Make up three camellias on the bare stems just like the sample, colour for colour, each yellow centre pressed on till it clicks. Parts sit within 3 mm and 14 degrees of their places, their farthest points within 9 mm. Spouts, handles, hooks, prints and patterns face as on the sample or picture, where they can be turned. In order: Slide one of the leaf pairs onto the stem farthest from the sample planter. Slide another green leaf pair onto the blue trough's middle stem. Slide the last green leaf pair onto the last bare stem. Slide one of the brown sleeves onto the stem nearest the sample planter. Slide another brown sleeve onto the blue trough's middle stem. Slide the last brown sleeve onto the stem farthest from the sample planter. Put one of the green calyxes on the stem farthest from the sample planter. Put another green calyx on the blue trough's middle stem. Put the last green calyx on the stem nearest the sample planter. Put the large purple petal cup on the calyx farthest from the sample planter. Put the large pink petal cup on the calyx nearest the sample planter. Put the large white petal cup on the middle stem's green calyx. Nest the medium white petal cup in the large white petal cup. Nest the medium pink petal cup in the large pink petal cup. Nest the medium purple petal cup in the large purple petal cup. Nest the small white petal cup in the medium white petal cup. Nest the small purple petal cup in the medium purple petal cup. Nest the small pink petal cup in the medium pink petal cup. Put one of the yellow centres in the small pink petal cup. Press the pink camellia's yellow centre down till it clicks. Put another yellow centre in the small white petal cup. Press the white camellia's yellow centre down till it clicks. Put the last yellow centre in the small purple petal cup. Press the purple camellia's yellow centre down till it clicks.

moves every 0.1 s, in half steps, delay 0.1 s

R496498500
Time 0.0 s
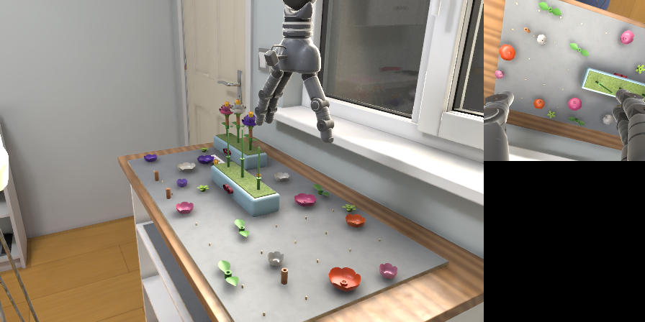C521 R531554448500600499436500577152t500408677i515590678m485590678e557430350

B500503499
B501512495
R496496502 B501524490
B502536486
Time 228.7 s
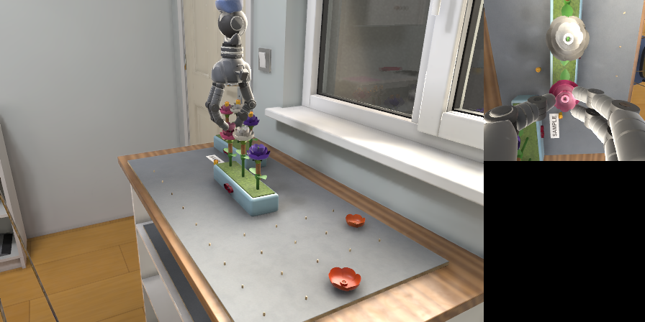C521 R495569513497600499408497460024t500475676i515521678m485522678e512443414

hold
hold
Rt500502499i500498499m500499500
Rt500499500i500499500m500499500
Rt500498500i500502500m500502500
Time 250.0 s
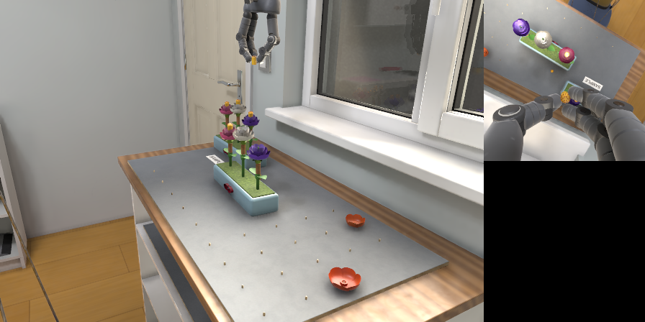C521 R512523530489599491420496560003t500485676i515515679m485507677e492409436

R472472400498476502500e508464418
R472502398498474502500e514480418
R476536406498474502500
R478564422498474502500
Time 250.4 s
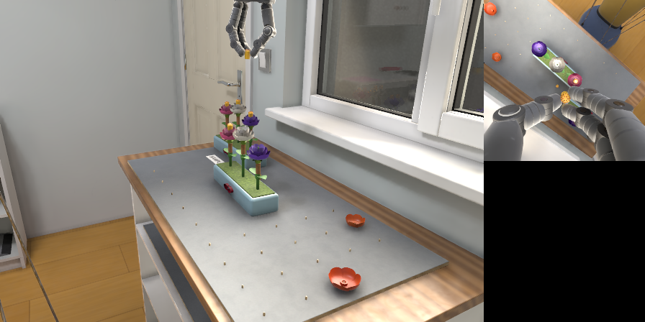C521 R507522505491599488409496542003t500485676i515515679m485507677e494400412

R482588442498474500500e536550466
R486600460498476500500e536560486
R490604474500476500500e530558502
R490602484500476500500e526556514
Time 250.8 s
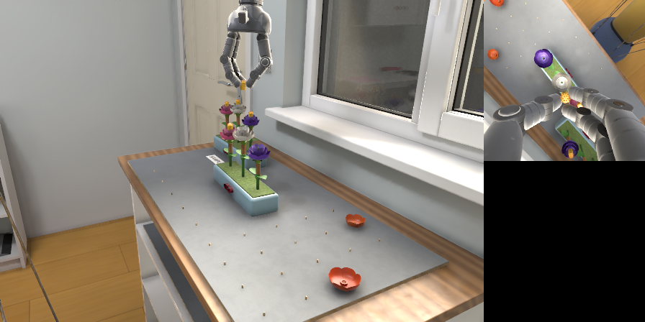C521 R505540496492599486404496526003t500485676i515515679m485507677e500407408

R492592490500478500500e522552520
R494574496500484500500e516544520
R496544498500490498500
R496518500
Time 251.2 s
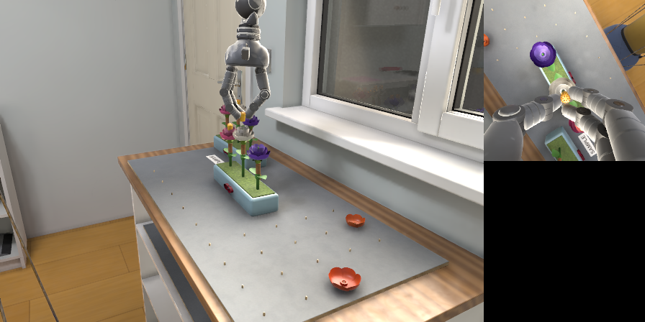C521 R504559494494599485401496512003t500485676i515515679m485507677e504417411

hold
hold
hold
hold
hold
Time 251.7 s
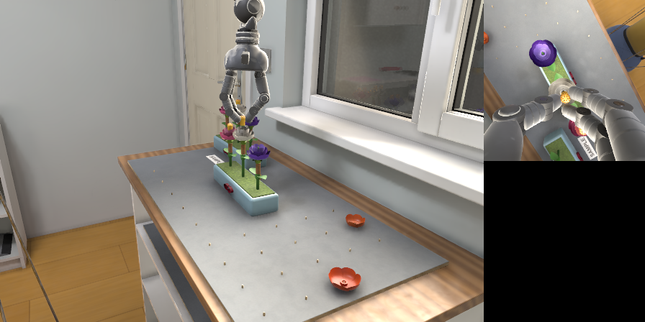C521 R504560494495599485401496511003t500485676i515515679m485507677e504418412

R498498502
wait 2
R496496502
Ri500492497
R498498502502500500500
R498502500504500500500
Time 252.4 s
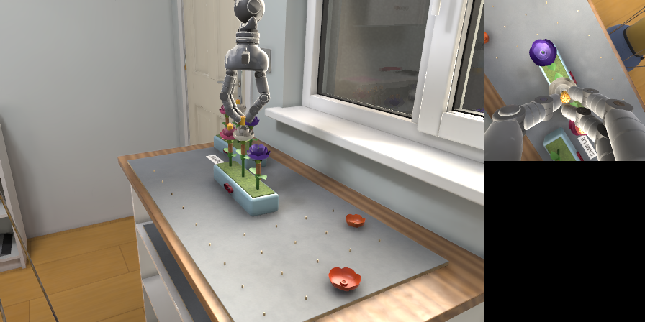C521 R504560494495599485401496511003t500485676i515514679m485507677e504418412

R498504498508500498500
R496502498
hold
hold
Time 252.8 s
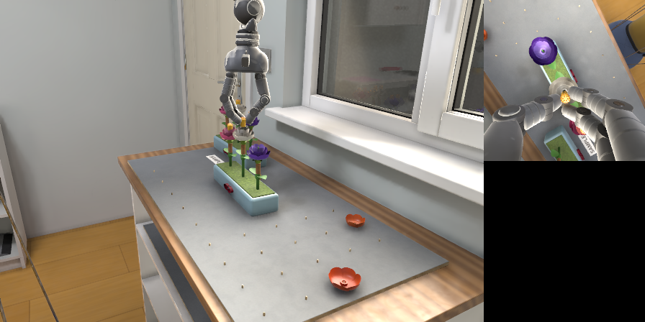C521 R504561494495599489401497511003t500485676i515514679m485507677e505419409

hold
R498502500500500498500
R498504498
R498506498500500498500
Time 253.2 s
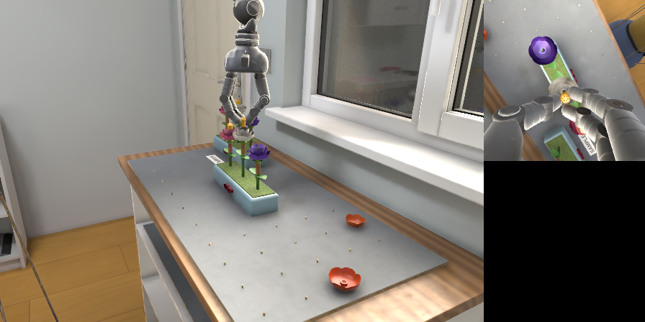C521 R504561494496599489401497511003t500485676i515514679m485507677e505419409

R498504500
R496504502
R496504502
hold
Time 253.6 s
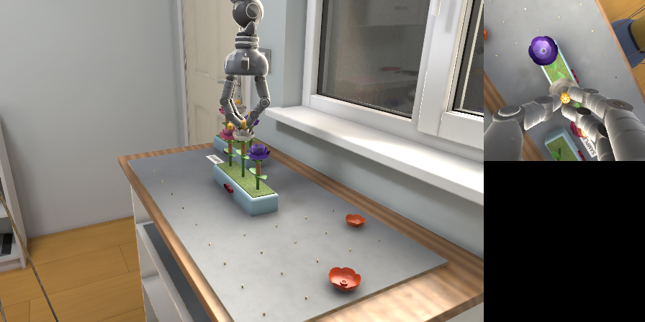C521 R504563494497599489401498511003t500485676i515514679m485507677e506420409

hold
hold
hold
Rt500503499i500495498
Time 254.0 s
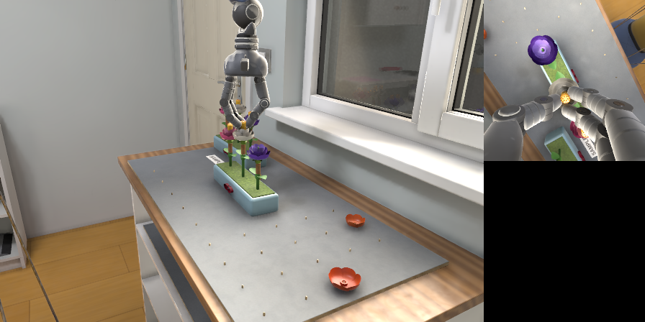C521 R504563494497599489401498511003t500485677i515514678m485507677e506421409

Rt500501500i500498499
Rt500499500i500501500m500501500
Rt500498500i500502500m500503500
Rt500497500i500503500m500504500
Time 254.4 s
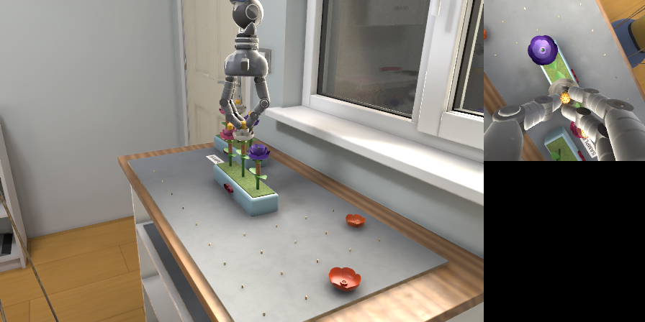C521 R504563494497599489401498511004t500484677i515515679m485507677e506421409

Rt500496500i500504500m500505501
Rt500494500i500505500m500512501
Rt500496500m500512501
Rt500498500i500501500m500508501
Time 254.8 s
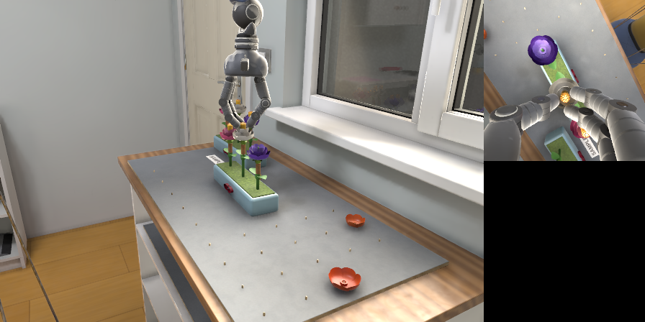C521 R504563494497599489401498511013t500480677i515519679m485512677e506421409

Rt500501500
R498496500
R498482500m500499500
R494470500502500500500
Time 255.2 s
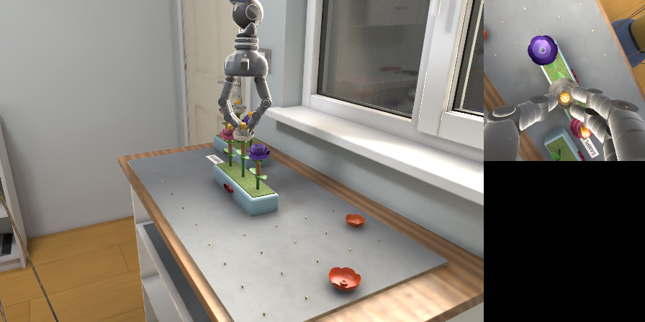C521 R504563494497599489401498511019t500478677i515520679m485520678e506421409

R480468498508500496500
R468478494514500494500e504490452
R470494494514500496500e508502456
R478508496512500498500e510514468
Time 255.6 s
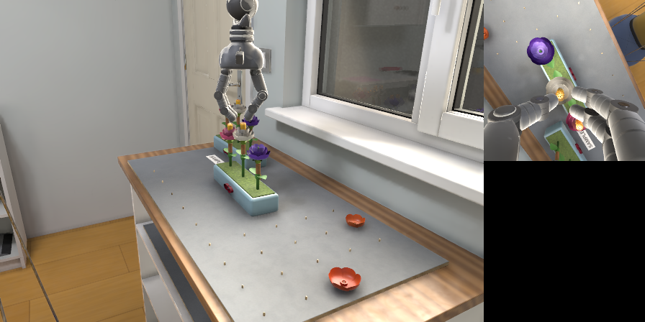C521 R500558493499600496401500511018t500479677i515520679m485519678e506417401

R486516500
R494514502
R494516502
R494522502
